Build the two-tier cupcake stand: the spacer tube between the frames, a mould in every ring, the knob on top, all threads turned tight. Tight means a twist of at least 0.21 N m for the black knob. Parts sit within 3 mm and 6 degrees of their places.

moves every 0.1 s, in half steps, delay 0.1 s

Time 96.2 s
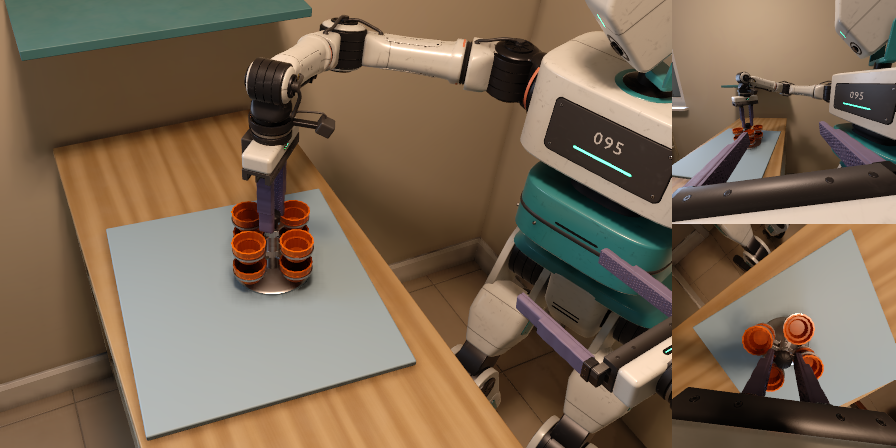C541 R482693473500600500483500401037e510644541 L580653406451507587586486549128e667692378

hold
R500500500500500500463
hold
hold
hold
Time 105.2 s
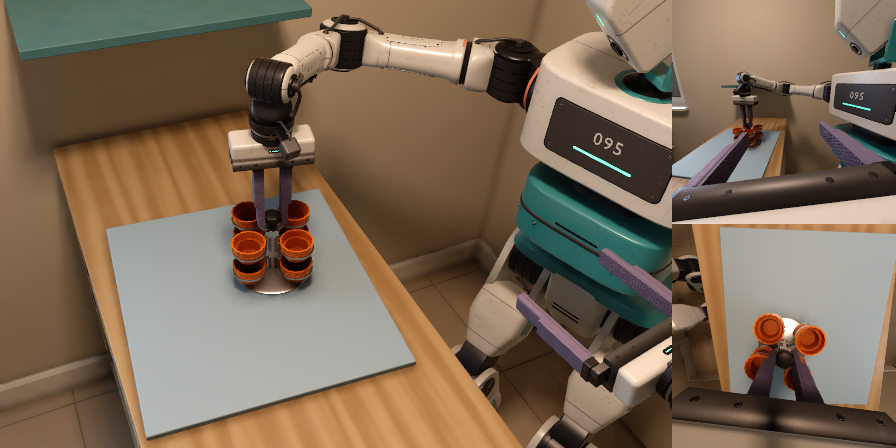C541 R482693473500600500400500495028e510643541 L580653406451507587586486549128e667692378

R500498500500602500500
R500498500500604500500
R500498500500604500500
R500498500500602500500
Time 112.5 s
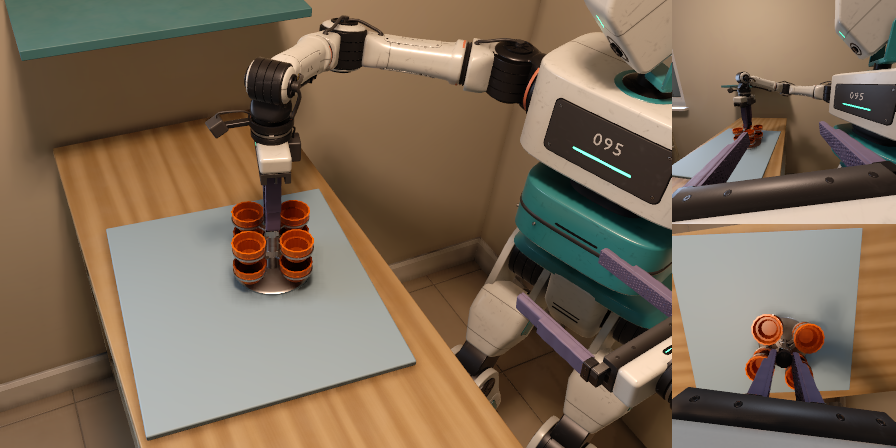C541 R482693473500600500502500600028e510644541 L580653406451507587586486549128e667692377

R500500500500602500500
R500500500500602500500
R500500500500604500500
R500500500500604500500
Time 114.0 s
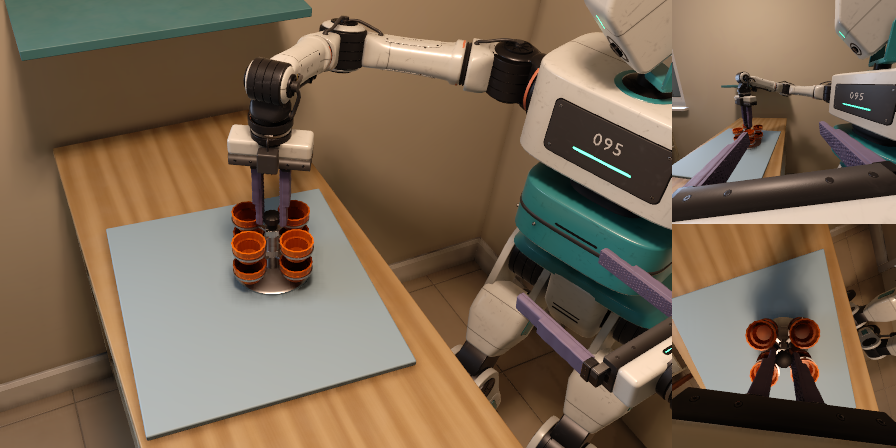C541 R482693473500600500600500492028e510644541 L580653406451507587586486549128e667692377

hold
hold
R500502500500492500500
R500502500500456500500
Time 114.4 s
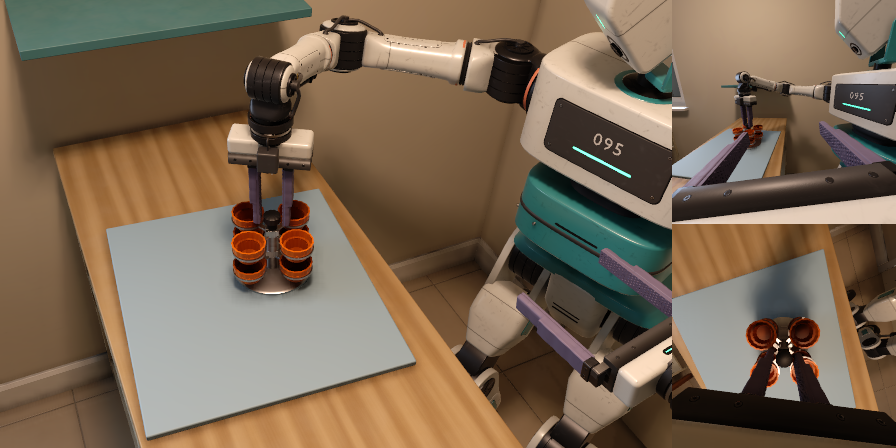C541 R482693473500600500600500492037e510644541 L580653406451507587586486549128e667692377

R500500500500418500500e501494502
R500500500500402500500
R500500500500398500500
R500500500500396500500
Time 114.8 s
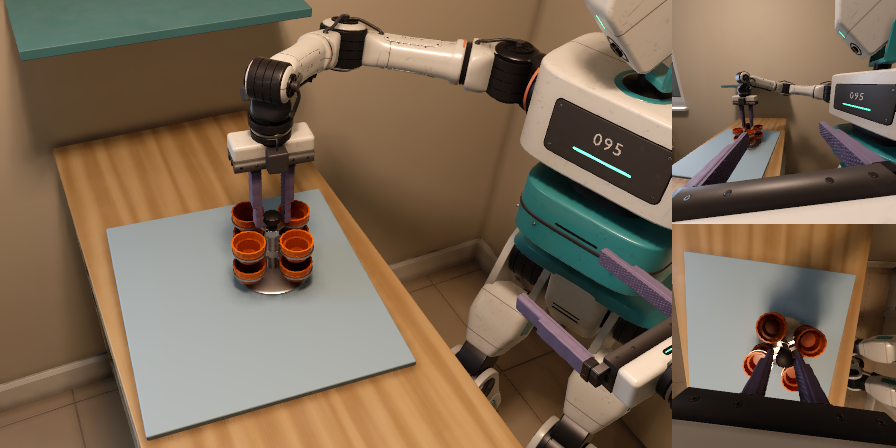C541 R482693473500600500586500550037e510643541 L580653406451507587586486549128e667692377

R500500500500396500500
R500500500500398500500
R500500500500398500500
R500500500498398501500
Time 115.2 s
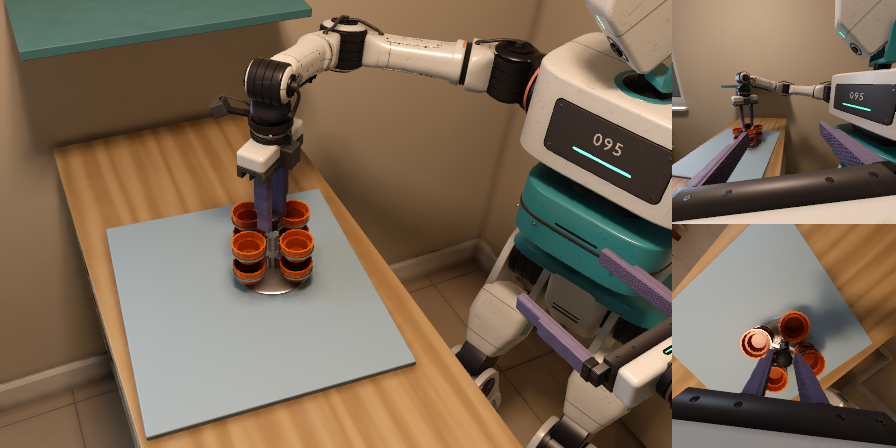C541 R482693473500600500526500596037e510644540 L580653406451507587586486549128e667692377

R500500500498398501500
R500500500500398500500e501494502
R500500500500396500500
R500500500500396500500
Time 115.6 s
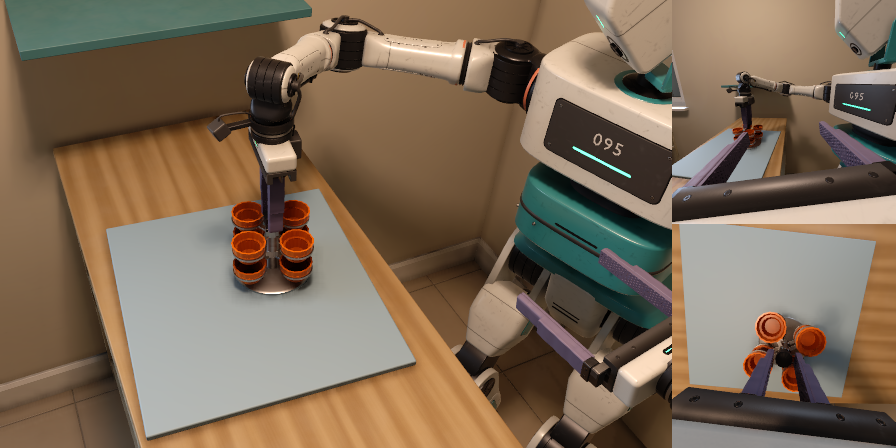C541 R482693473500600500460500592037e510643541 L580653406451507587586486549128e667692377

R500500500500398500500
R502500499500398500500
R500500500500398500500
R500500500500396500500
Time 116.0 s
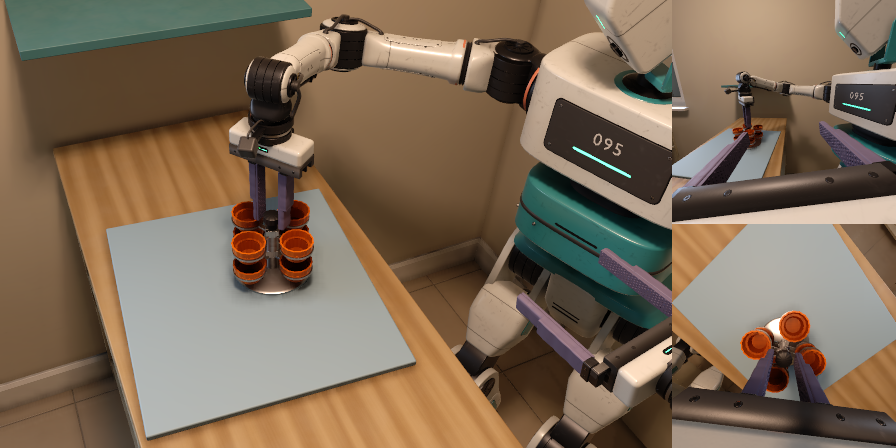C541 R482693473500600500404500529037e510644541 L580653406451507587586486549128e667692377

R500500500500396500500
R500500500500398500500
R500500500500398500500e501492502
R500500500500398500500
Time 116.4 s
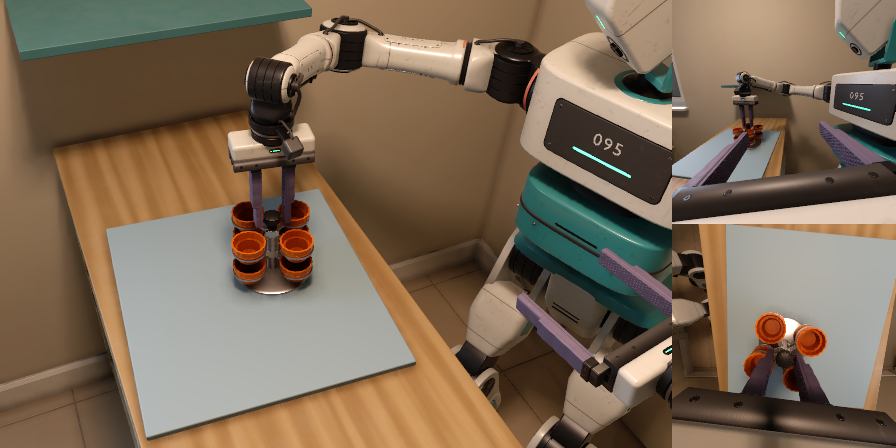C541 R482693473500600500412500453037e510643541 L580653406451507587586486549128e667692377

R500498500500398500500
R500500500500396500500
R500502500500404500500
R500502500500440500500
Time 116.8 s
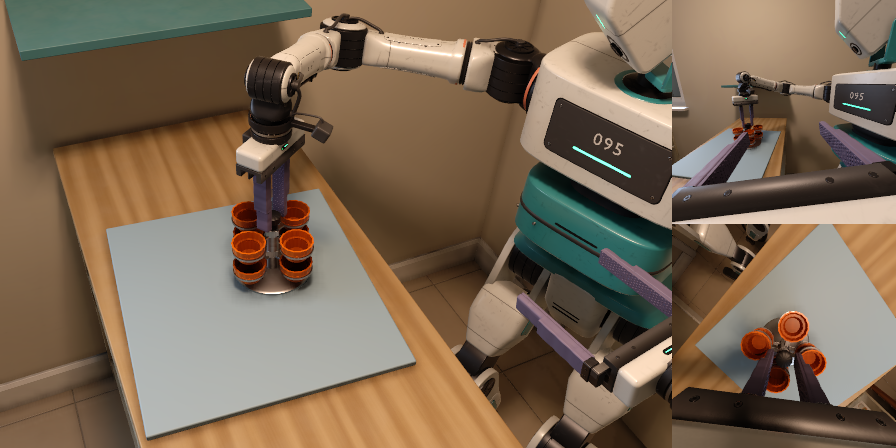C541 R482693473500600500469500405037e510643541 L580653406451507587586486549128e667692377

R500500500
hold
R500498500500500500463
hold
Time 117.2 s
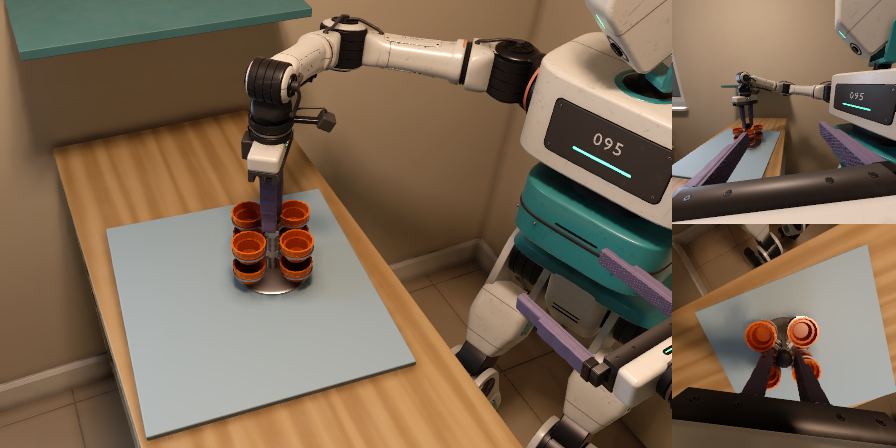C541 R482693473500600500486500401037e510643541 L580653406451507587586486549128e667692377

R500500500
hold
R500500500500508500500
R500500500500546500500
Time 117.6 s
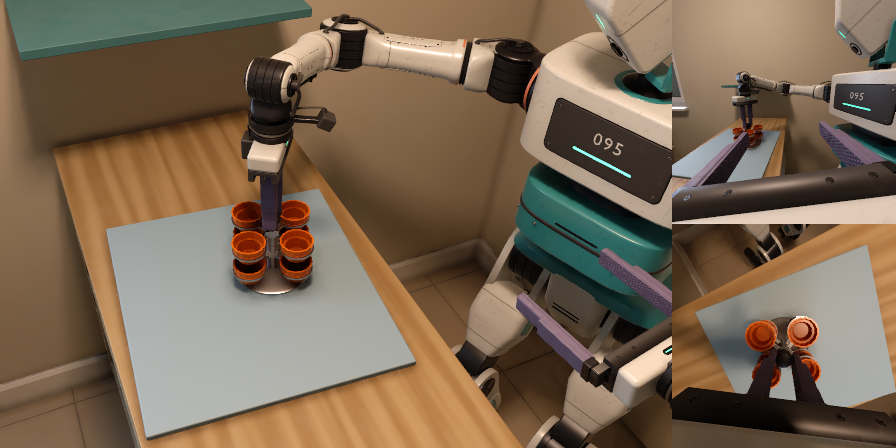C541 R482693473500600500484500401028e510643541 L580653406451507587586486549128e667692377

R500502500500586500500
R500502500500602500500
R500502500500606500500
R500502500500608500500
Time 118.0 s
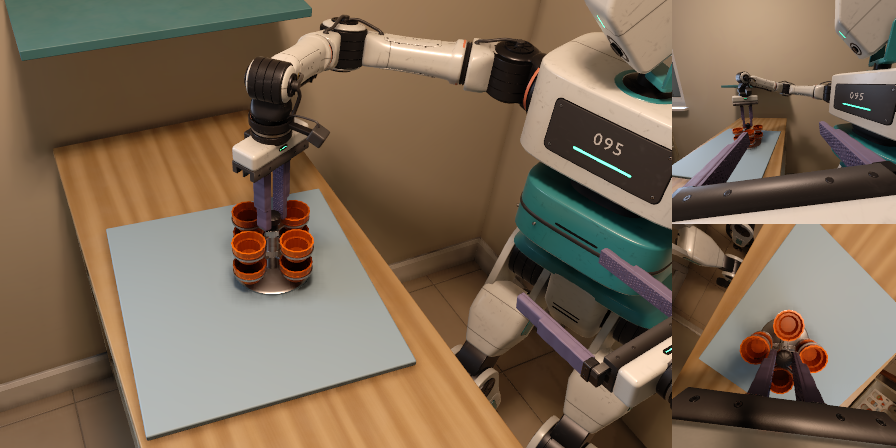C541 R482693473500600500424500435028e510644541 L580653406451507587586486549128e667692377

R500502500500608500500e501492502
R500502500500606500500
R500502500500606500500
R500502500500608500500
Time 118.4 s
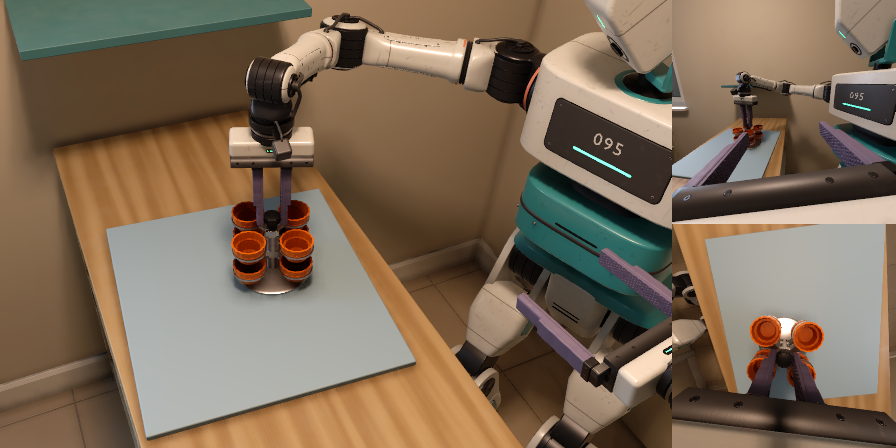C541 R482693473500600500400500500028e510643541 L580653406451507587586486549128e667692377

R500502500500608500500
R500502500500608500500
R500502500500608500500
R500502500500606500500
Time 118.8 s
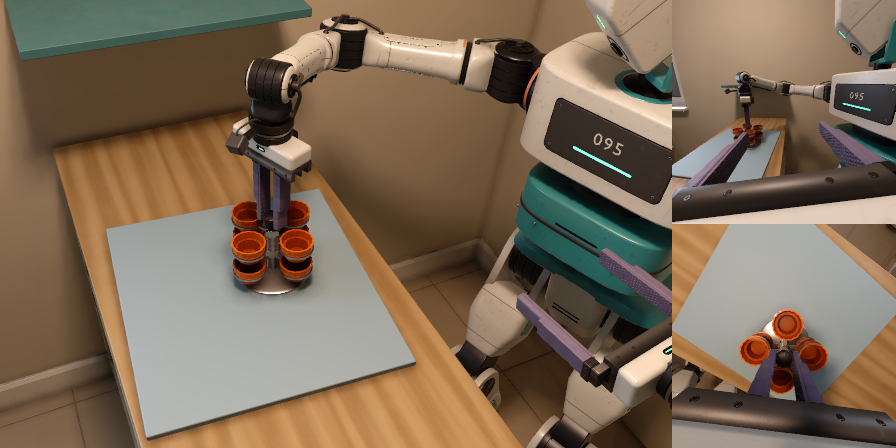C541 R482693473500600500431500573028e510643541 L580653406451507587586486549128e667692377

R500502500500606500500
R500502500500608500500
R500504500500608500500
R500504500500608500500e501496502
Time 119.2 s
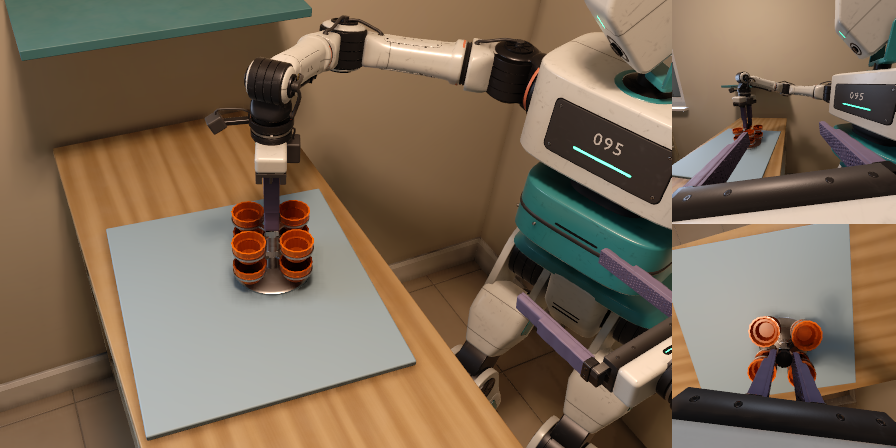C541 R482693473500600500515500599028e510644541 L580653406451507587586486549128e667692377

R500504500500606500500
R500504500500606500500
R500504500500600500500
R500504500500564500500
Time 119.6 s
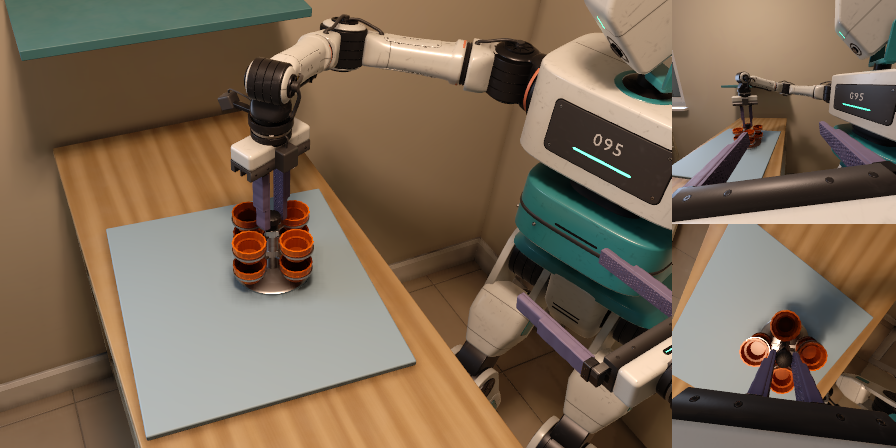C541 R482693473500600500579500561028e510643541 L580653406451507587586486549128e667692377

R500504500500526500500
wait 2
R500500500
R500498500500502500511
hold
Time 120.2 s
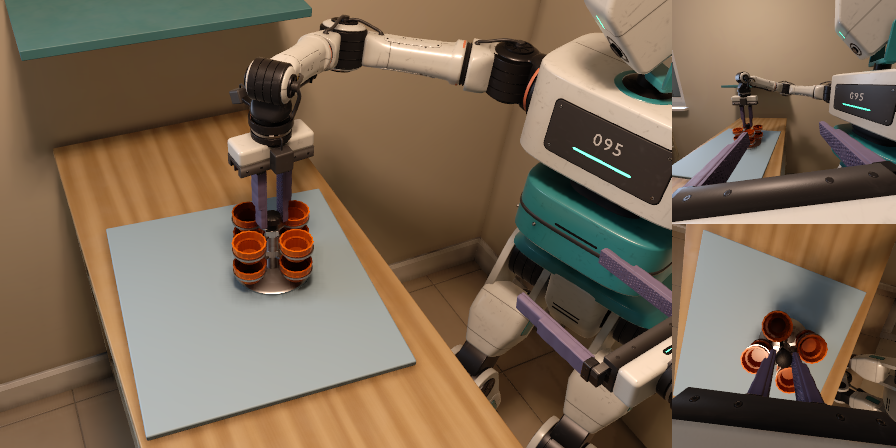C541 R482693473500600500585500552028e510643541 L580653406451507587586486549128e667692377

hold
hold
hold
hold
R500496500500500500505
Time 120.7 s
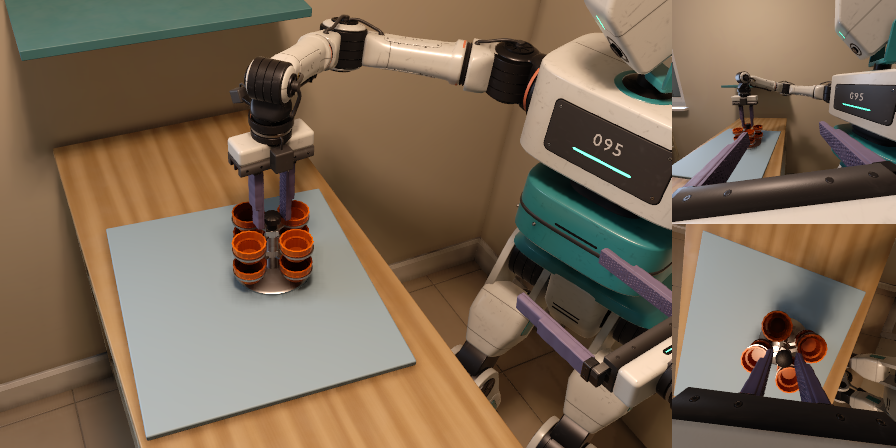C541 R482693473500600500586500552039e510643541 L580653406451507587586486549128e667692377

R500476500
R503452501500500500508
R515434506e502464499
R526426513500500500508e507448512
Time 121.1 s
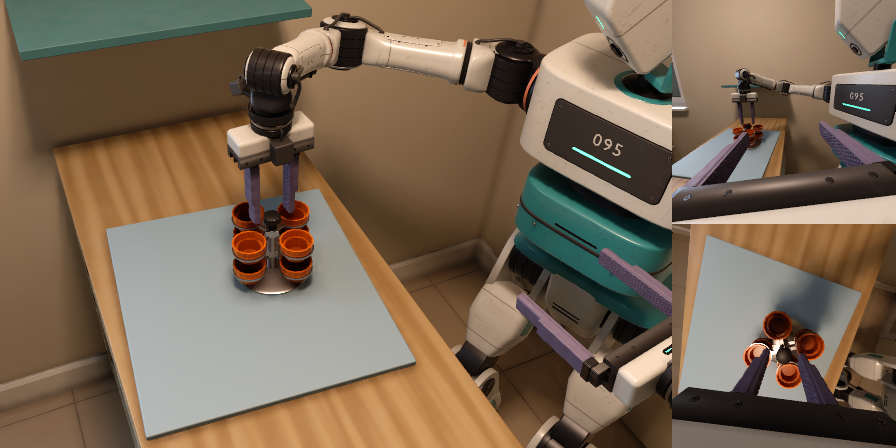C541 R483685473500600500586500552052e510639540 L580653406451507587586486549128e667692377

R543436524e511450528
R553456530500500500508e513470539
R547476526e511484535
R535490517e509486525
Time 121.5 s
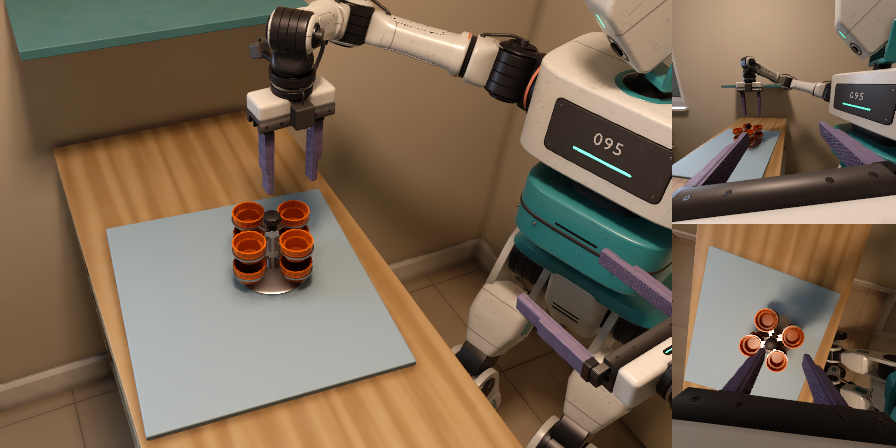C541 R492673478499600500586501552068e512632547 L580653406451507587586486549128e667692378

R518496508
hold
hold
hold
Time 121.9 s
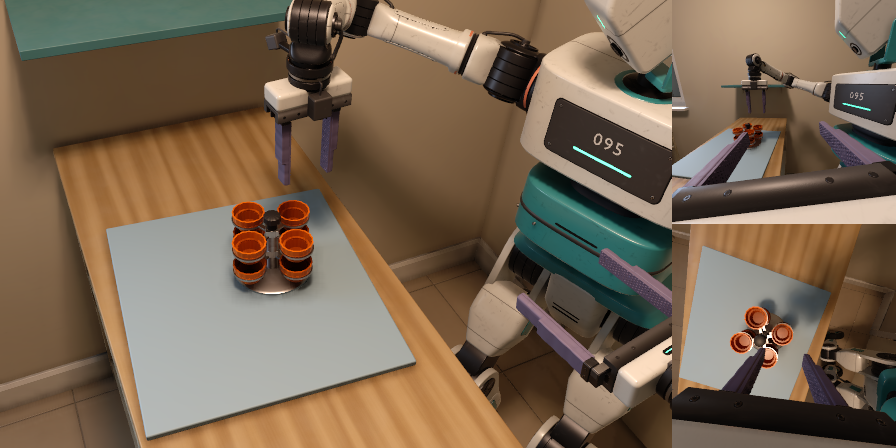C541 R496672480499600500586500552068e513630549 L580653406451507587586486549128e667692378

hold
hold
R500502500
hold
hold
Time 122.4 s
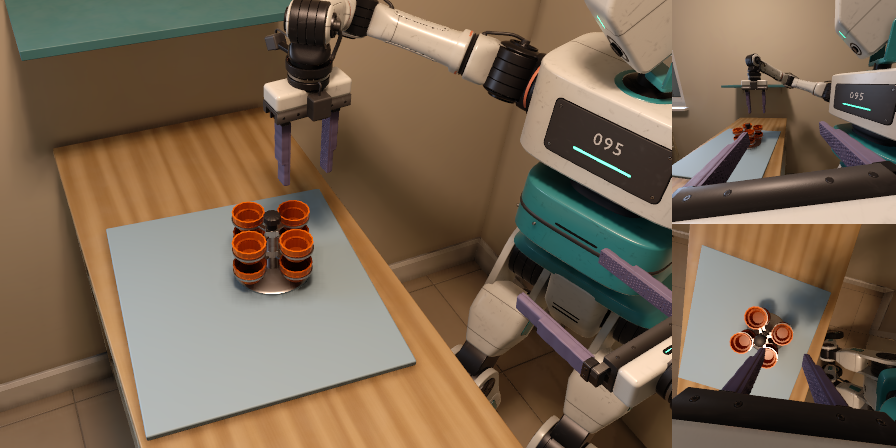C541 R496673480500600500586500552068e513630549 L580653406451507587586486549128e667692377

hold
hold
hold
hold
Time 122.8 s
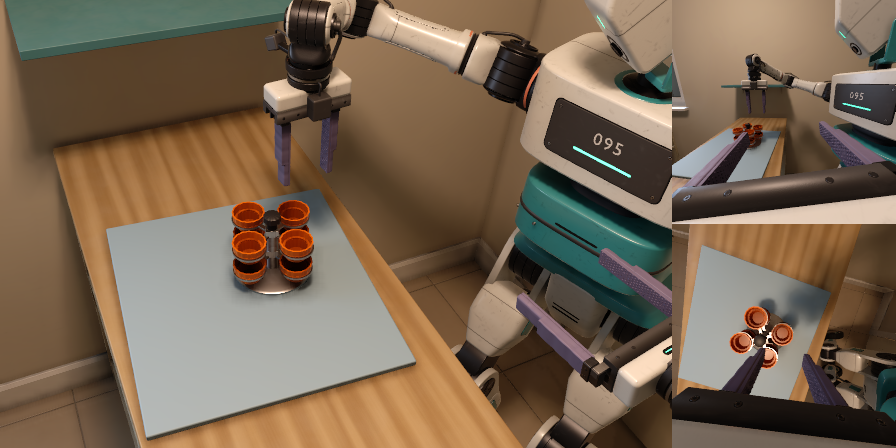C541 R496673480500600500586500552068e513630549 L580653406451507587586486549128e667692377

hold
hold
hold
hold
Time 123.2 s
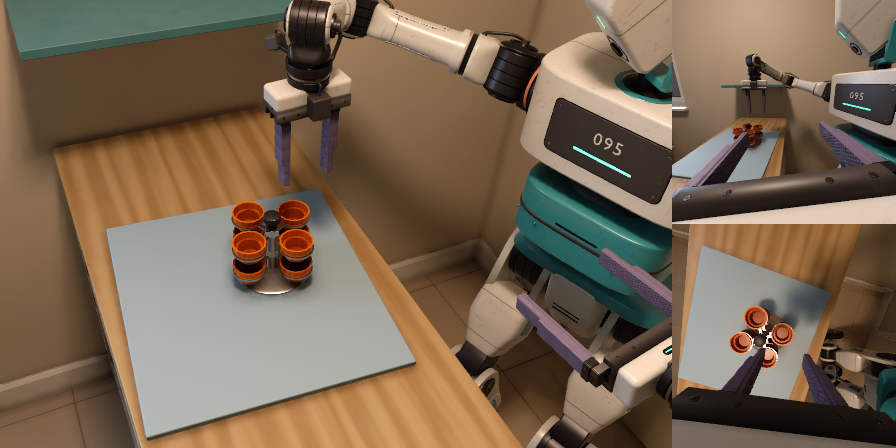C541 R496673480500600500586500552068e513630549 L580653406451507587586486549128e667692377

done
